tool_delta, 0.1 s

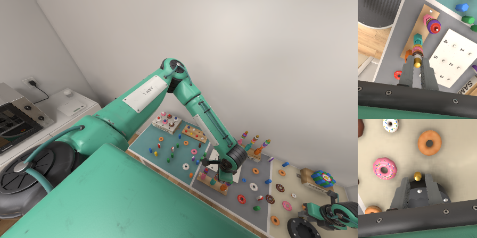R 617 756 32, 0 100 1, 89 0 -46, 27. L 195 617 186, 0 100 1, 23 -1 97, 13. Base. Camera 791, 0 75 67, 100 0 0

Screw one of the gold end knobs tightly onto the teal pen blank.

L500500501500500538494 B500500500
